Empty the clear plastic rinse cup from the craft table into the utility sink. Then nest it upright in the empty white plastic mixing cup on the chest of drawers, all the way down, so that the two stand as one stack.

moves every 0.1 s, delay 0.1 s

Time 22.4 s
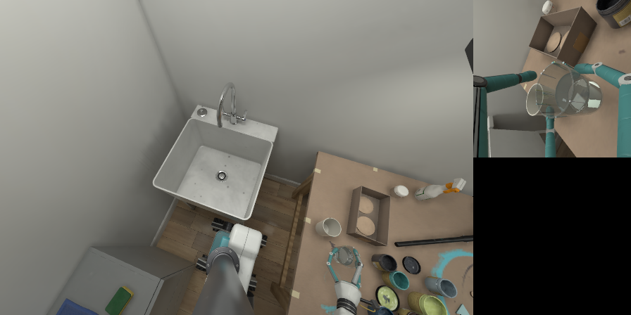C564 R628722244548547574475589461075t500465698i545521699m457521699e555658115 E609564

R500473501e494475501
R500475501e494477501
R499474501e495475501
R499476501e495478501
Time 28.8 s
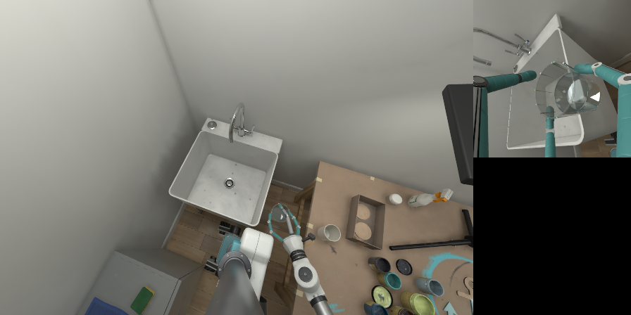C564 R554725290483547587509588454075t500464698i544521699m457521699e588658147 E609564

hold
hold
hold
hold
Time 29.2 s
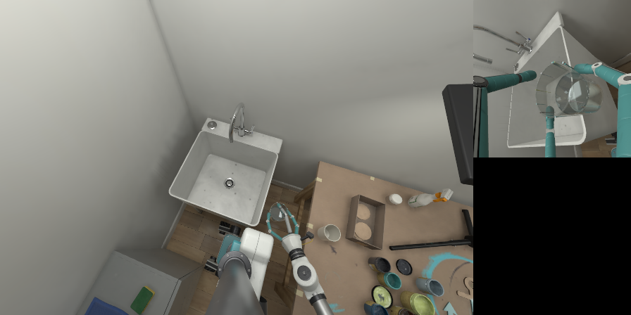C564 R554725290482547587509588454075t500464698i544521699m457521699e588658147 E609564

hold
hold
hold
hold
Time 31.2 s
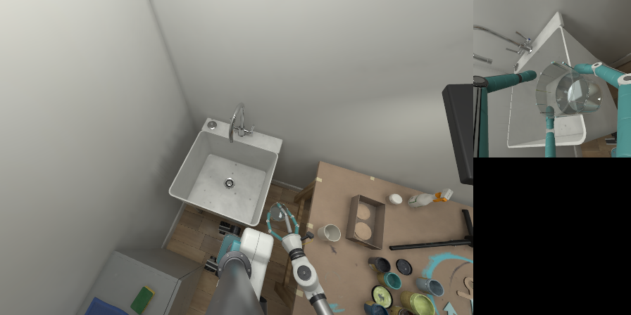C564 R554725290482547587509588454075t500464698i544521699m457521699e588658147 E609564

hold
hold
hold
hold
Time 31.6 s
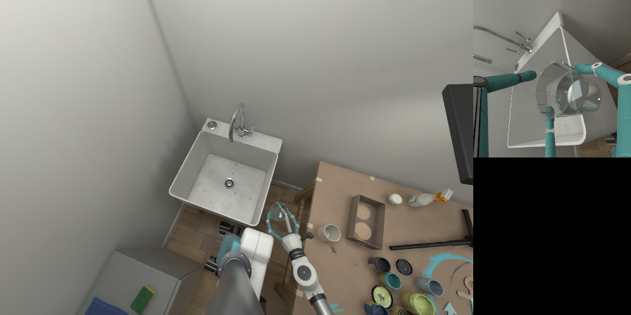C564 R554725290482547587509588454075t500464698i544521699m457521699e588658147 E609564

hold
R498499502
R492499505499498501500
R483500510499495503500
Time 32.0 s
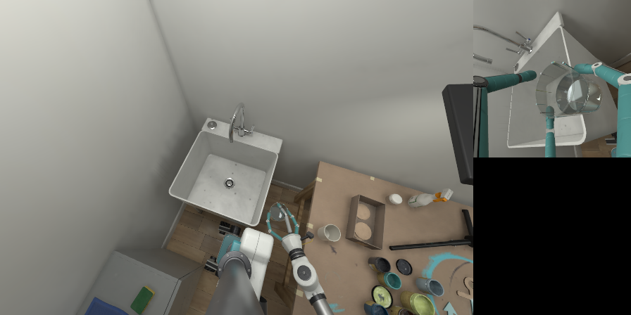C564 R553725291481547586509588454075t500464698i544521699m457521699e588658148 E609564

R468502517498491505500
R455504524497488507500
R446504527496487509500
R442505529495486509500
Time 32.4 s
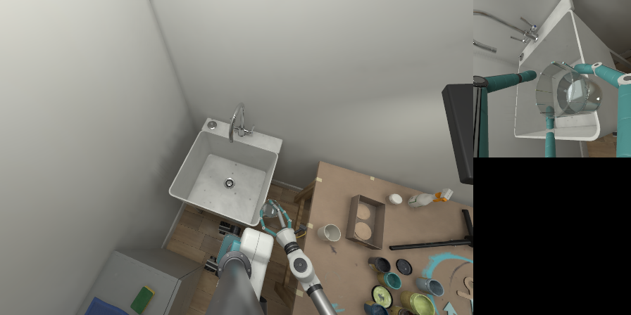C564 R538727297467548581508587452075t500464698i544521699m457521699e592660159 E609564

R440505527496486509500
R439504526496486508500
R437504523496487508500
R437504522496488508500
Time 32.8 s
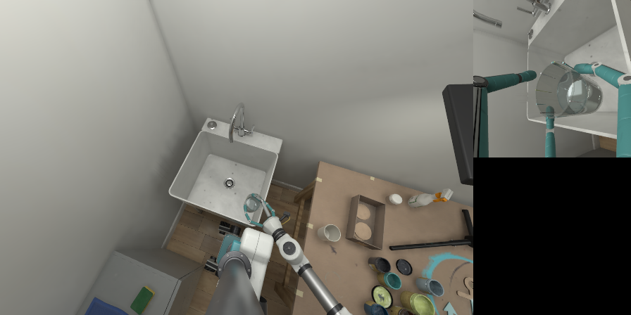C564 R519728303452547574508586450075t500464698i544521699m457521699e595663177 E609564

R436504519496488508500
R437503516496489508500
R444501513495490510500
R453499511493492512500
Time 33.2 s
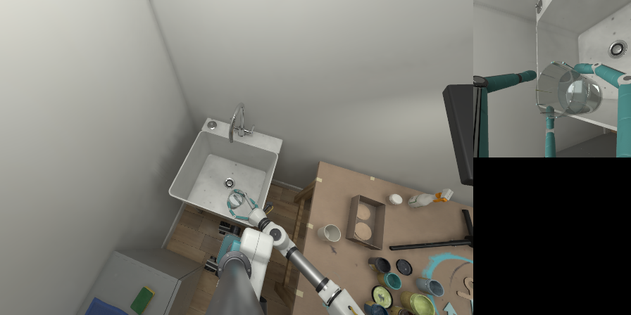C564 R498730307438545564506584446075t500464698i545521699m457521699e594668194 E609564

R470497508491494515500e495515520
R485495505489497516500e496513509
R496494504488499516500
R501493503488500516500
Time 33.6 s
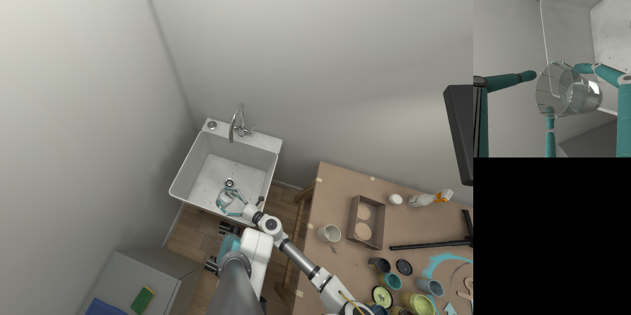C564 R490728309427540555493576435075t500464698i545520699m457521699e593672199 E609564

R503493503488500516500
R503493504488500516500
R504494504488500516500
R504494504488500516500
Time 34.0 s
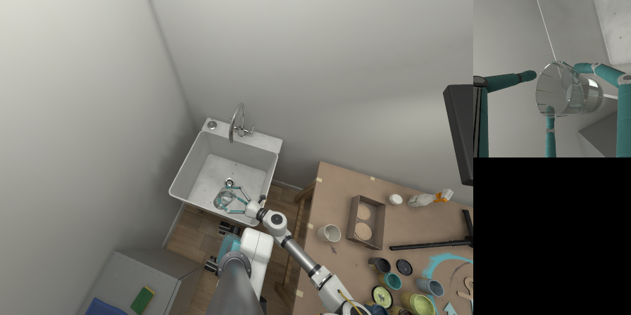C564 R491726309420534550481564426075t500464698i545520699m457521699e592675199 E609564

R504493504488500517500
R504493504488500516500
R504492504488500516500
R505493504488500516500t500507499i478494498m520492498e496514500
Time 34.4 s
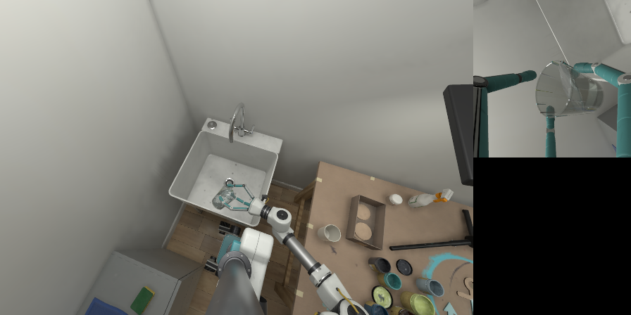C564 R492723310415526545471548418075t500465698i545519699m458521699e591678199 E609564

R505493505488500517500e494520499
R505493505488500517500e492524498
R505493505487500516500t500503499i476494497m521493497e491525498
R505493505487500516500t500503500i475494497m521493497e491524498
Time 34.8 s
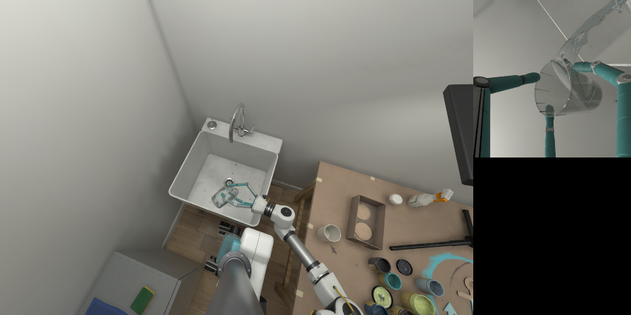C564 R493720311411517543464532413069t500472697i546517699m459518699e589685199 E609564

R505493504488500516500e490525498
R505494504488500516500t500502500m522494497e489525498
R505495505488500516500t500502500i474495497m522494497e488526497
R505495505488500516500m523494497e487527498
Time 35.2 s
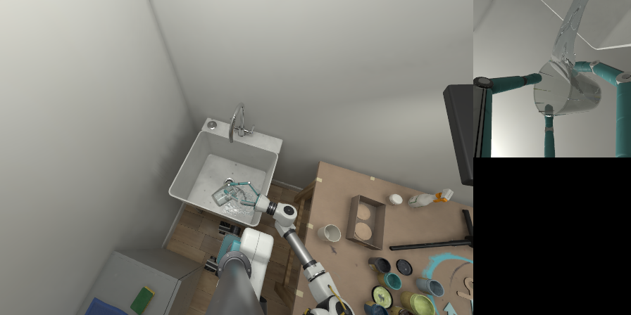C564 R495718313409507541460513409066t500475697i546516699m459517699e586693198 E609564

R505496505488500516500e486527498
R505496505488500516500t500501500i474495497e485527497
R505497504488500516500i473495497m524494497e484527497
R504497504489500515500e483526497
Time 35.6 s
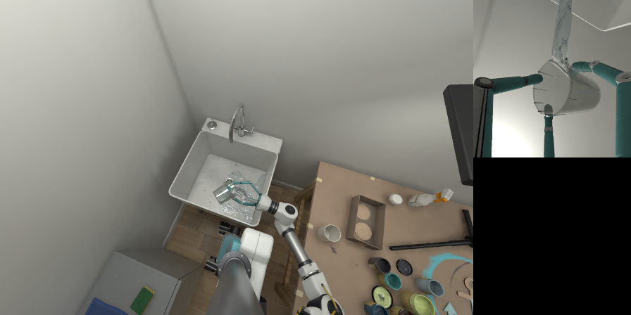C564 R497716314409496541459492409064t500476697i545516700m458516700e581702198 E609564

R503498504490500513500e485523497
R502498503492500510500e488518498
R501499502495500506500t500501500i474495497
hold
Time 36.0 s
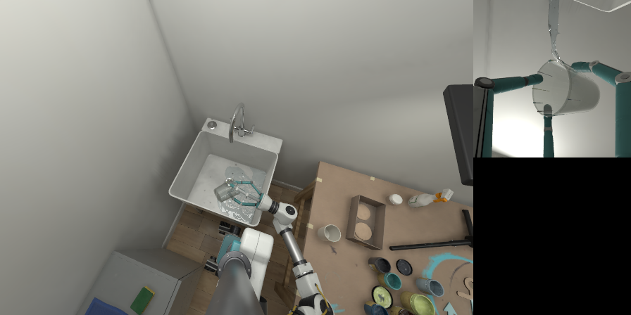C564 R498715315410488542461478410064t500477697i544515700m458515700e577709197 E609564

hold
hold
hold
hold
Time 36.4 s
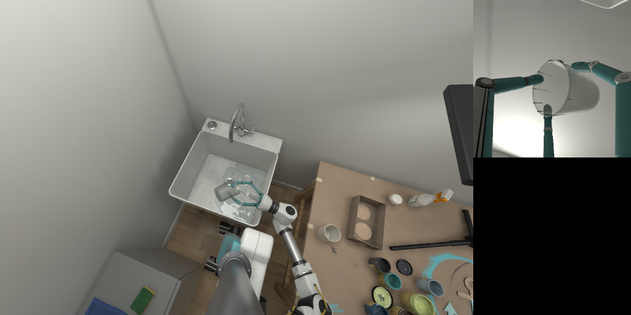C564 R498715315410488542461477411063t500477697i544515700m458515700e576709197 E609564

hold
hold
hold
R499500500
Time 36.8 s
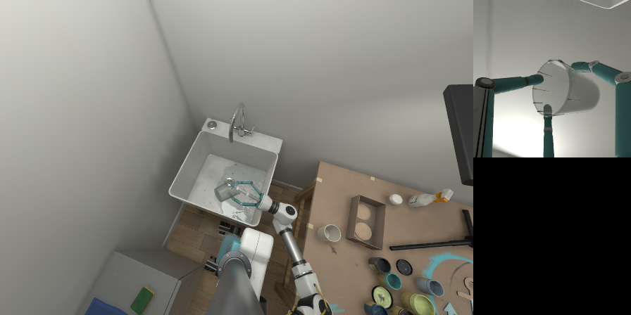C564 R498715315410488542461477411063t500477697i544515700m458515700e576709197 E609564

hold
hold
hold
hold
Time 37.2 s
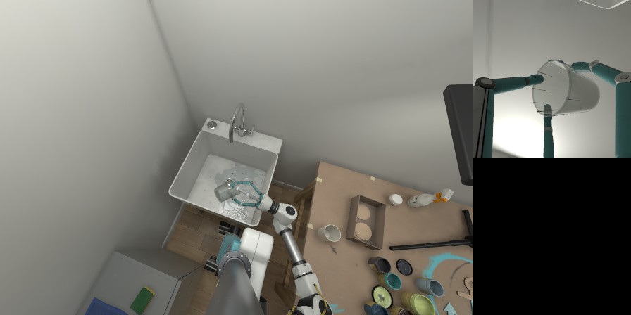C564 R498715315410488542461478411063t500477697i544515700m458515700e576709197 E609564

hold
hold
hold
hold
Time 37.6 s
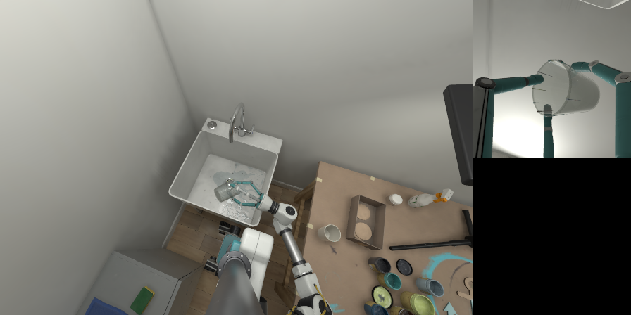C564 R498715315410488542461477411063t500477697i544515700m458515700e576709197 E609564

hold
hold
hold
hold
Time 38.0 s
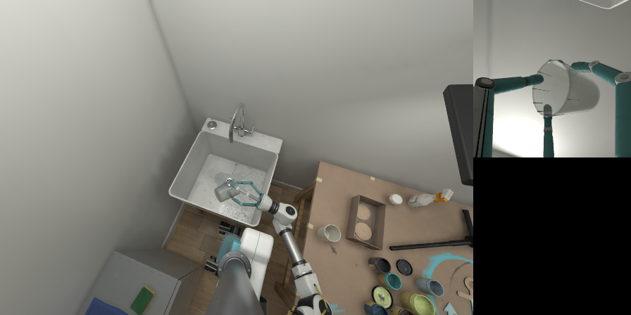C564 R498715315410488542461477411063t500477697i544515700m458515700e576709197 E609564

hold
hold
hold
hold
